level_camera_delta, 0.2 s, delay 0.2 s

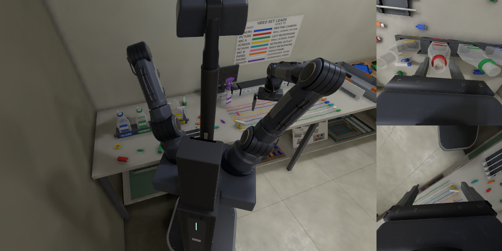R 385 651 798, 0 100 0, -97 0 24, 110. L -227 786 1032, 0 100 -2, -96 0 -28, 50. Base. Camera 970, -2 69 73, 100 3 0

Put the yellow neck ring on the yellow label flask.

R500500500500500500500 L493459495500500500505 B500500500
